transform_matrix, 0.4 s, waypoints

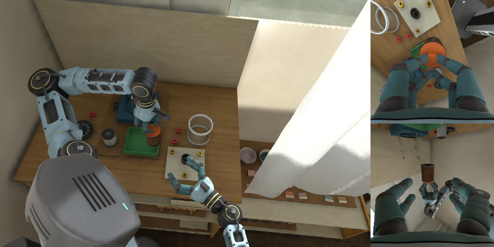R 353 157 220, -25 97 0, -97 -25 0, 72, tips 19 -44 131, 19 44 131, -19 44 131, -19 -44 131. L 324 337 286, 0 1 -100, -90 -43 -1, 10, tips 19 13 130, 19 -13 131, -19 -4 131, -19 6 130. Base. Camera 137 -150 1052, 33 46 -82, 86 -51 5
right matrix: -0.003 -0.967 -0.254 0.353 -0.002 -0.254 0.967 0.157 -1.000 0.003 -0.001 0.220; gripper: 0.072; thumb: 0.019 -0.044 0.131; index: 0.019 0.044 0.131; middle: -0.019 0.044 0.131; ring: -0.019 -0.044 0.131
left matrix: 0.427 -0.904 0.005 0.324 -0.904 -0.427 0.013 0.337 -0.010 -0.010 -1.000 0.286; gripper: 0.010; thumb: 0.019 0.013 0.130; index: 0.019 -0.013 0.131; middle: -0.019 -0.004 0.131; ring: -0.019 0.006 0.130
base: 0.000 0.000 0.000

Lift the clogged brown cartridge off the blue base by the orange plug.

right matrix: -0.003 -0.968 -0.252 0.332 -0.003 -0.252 0.968 0.235 -1.000 0.004 -0.002 0.219
left matrix: 0.427 -0.904 0.000 0.316 -0.904 -0.427 -0.002 0.296 0.002 0.001 -1.000 0.279; gripper: 0.000; thumb: 0.019 -0.010 0.118; index: 0.019 0.024 0.105; middle: -0.019 0.031 0.103; ring: -0.019 -0.027 0.105
